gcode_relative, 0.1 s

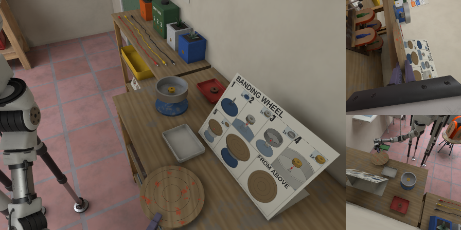R 664 -301 17, 57 82 0, 0 0 100, 10. Base. Camera 680 -591 766, 8 70 -71, 99 -12 0

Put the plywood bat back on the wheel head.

G91 G1 X0.0 Y0.5 Z12.4 A0.0 B0.0 C0.0 S0.3
